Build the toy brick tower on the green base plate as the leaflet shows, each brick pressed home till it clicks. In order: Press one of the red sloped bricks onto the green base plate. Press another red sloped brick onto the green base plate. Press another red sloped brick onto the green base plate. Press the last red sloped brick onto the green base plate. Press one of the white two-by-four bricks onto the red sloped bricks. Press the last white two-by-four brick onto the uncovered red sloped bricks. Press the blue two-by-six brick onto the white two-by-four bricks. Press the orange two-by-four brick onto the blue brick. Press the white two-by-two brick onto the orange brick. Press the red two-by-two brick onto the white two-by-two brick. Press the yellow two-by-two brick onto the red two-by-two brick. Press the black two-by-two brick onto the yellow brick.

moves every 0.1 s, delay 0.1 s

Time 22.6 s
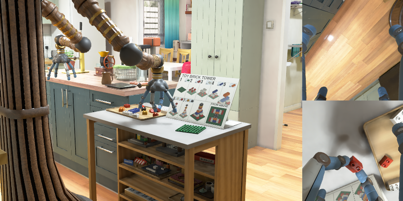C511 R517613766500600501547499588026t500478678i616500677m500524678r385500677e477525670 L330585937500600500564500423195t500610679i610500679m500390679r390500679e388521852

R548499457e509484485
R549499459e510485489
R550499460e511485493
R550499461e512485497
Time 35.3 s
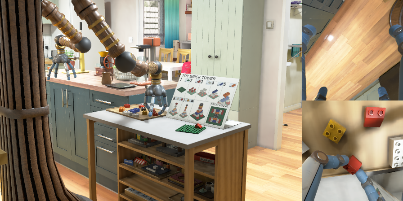C511 R508625801500600500597500476027t500477678i642500661m500523677r358500661e468538706 L330586938500600500564500423195t500610679i610500679m500390679r390500679e388521852

Rt500509495i495500504m500485492r505500503
Rt500516491i492500506m500477486r507500506
Ri492500506m500480488r508500506
Rt500515492i492500506m500480489r508500506
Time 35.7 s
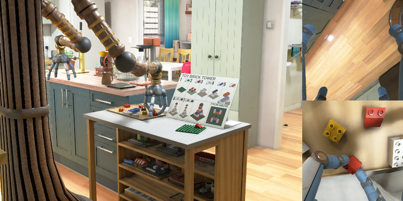C511 R508625801500600500597500476026t500476677i638500664m500522676r362500663e468538706 L330586938500600500564500423195t500610679i610500679m500390679r390500679e388521852

Ri492500505r508500505
R500498498i492500505r508500505
R500492498i492500505r508500505
R501483497500498500500i492500505r508500505e508495497
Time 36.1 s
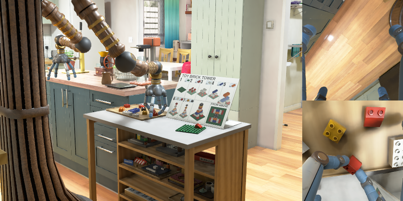C511 R508625801500600500597500476026t500477677i628500670m500522676r371500670e468538705 L330586938500600500564500423195t500610679i610500679m500390679r390500679e388521852

R509475486500492500500i491500505r508500504e512492487
R518472470500485500500i492500504r508500504e514490475
R528478457500478500500i494500503r507500504e515487466
R534487448500473501500e516484463
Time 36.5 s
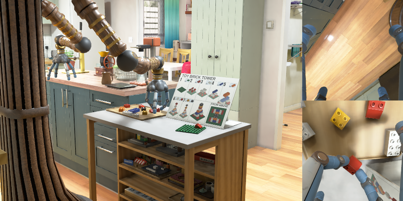C511 R515614790501600500600499497026t500477677i618500676m500522676r381500675e473534694 L330586938500600500564500423195t500610679i610500679m500390679r390500679e388521852

R536494444500471501500e515482462
R536498443499471501500e514480464
R536500444499471500500e514479466
R536500444500471500500e514478468
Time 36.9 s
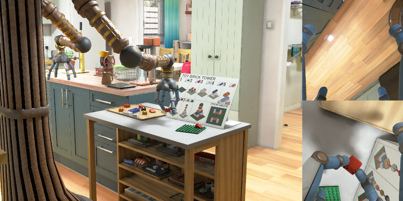C511 R529612769500600500593500536026t500477677i617500677m500522676r384500677e478527676 L330585937500600500564500423195t500610679i610500679m500390679r390500679e388521852

R535500445500471500500e513477471
R535500446499471500500e512477475
R533503449499472500500e511479481
R529507455500474500500e509483486
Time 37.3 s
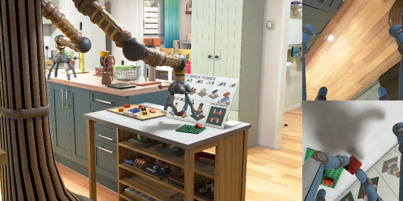C511 R545613745500600500569500573026t500477677i616500677m500522676r384500677e482517664 L330585937500600500564500423195t500610679i610500679m500390679r390500679e388521852

R519510470500481500500
R508511486500488500500
R501506496
R499501499499499499500
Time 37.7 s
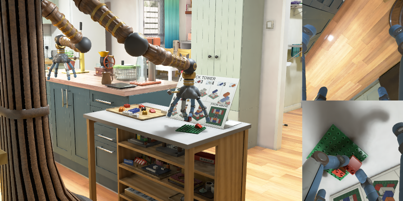C511 R552618734500600501548500588026t500477677i616500677m500522676r384500677e483515662 L330585937500600500564500423195t500610679i610500679m500390679r390500679e388521852

hold
hold
R499499500500500500500
hold
R498501501
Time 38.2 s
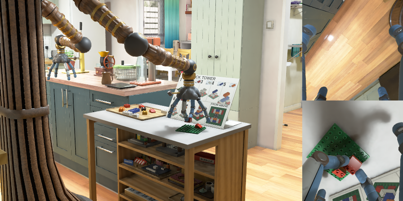C511 R552618734500600500548500588026t500477677i616500677m500522676r384500677e483515662 L330585937500600500564500423195t500610679i610500679m500390679r390500679e388521852

R497505502
R497509502
R498511501
R498509500
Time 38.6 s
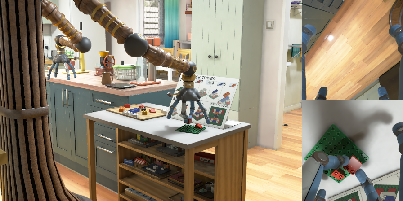C511 R552622734500600500548500588026t500477677i616500677m500522676r384500677e483516664 L330585937500600500564500423195t500610679i610500679m500390679r390500679e388521852

R499506500
R499504500
R499504500
R499505499
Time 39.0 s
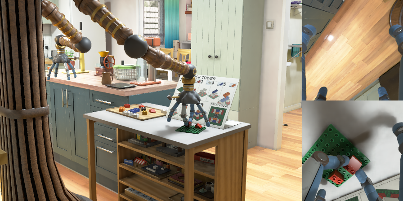C511 R552624734500600500548500588026t500477677i616500677m500522676r384500677e483517665 L330585937500600500564500423195t500610679i610500679m500390679r390500679e388521852

R499506499
R499507499
R499509500
R499508499
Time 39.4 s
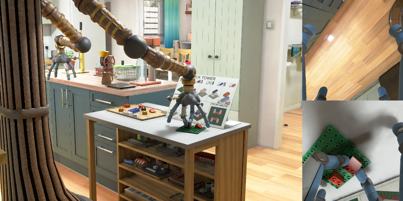C511 R552625734500600500548500588025t500477677i616500677m500522676r384500677e483518666 L330585937500600500564500423195t500610679i610500679m500390679r390500679e388521852

hold
hold
R499502499t500507497m500489495
R499497499t500500501m500499500
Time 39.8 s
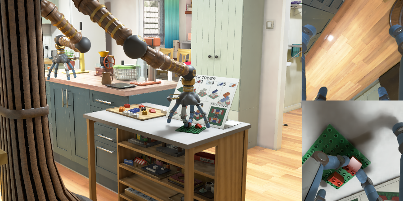C511 R552625734500600500548500588026t500477677i616500677m500522676r384500677e482518665 L330586937500600500564500423195t500610679i610500679m500390679r390500679e388521852

R499497499t500499500m500501500
R499497499t500499499
Rt500498499m500501499
Rm500501499
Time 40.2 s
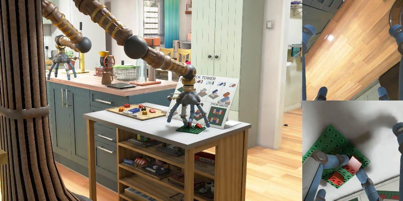C511 R552625734500600500548500588030t500474677i616500677m500524677r384500677e482518665 L330585937500600500564500423195t500610679i610500679m500390679r390500679e388521852

R499497500
R499494500i502500499m500501500r498500499
R499488499t500498501i515500492m500503502r485500492e505493498
R498481500500498500500t500497501i517500490m500504502r478500487
